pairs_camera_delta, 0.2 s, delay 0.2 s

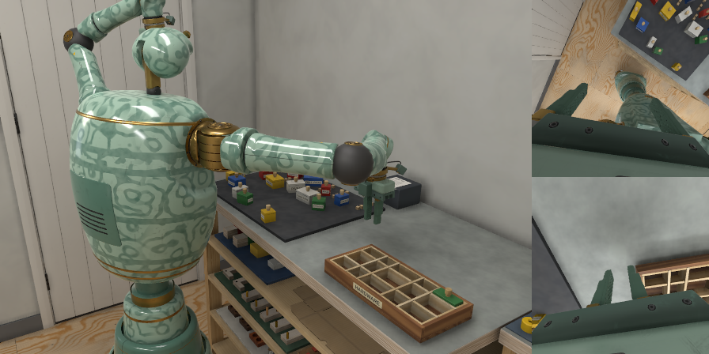R 303 115 1362, 3 94 34, 55 27 -79, 26. L -337 -356 1545, 7 91 41, 77 21 -60, 110. Base. Camera 680, -1 -94 -34

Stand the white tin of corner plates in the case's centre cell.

R: position x=-45 y=-36 z=+99 rotation rx=+0.4 ry=-1.3 rz=+0.1 | L: position x=+0 y=+0 z=+0 rotation rx=-0.1 ry=+0.0 rz=+0.0 | base forward=+0 left=+0 turn_left=+0.0
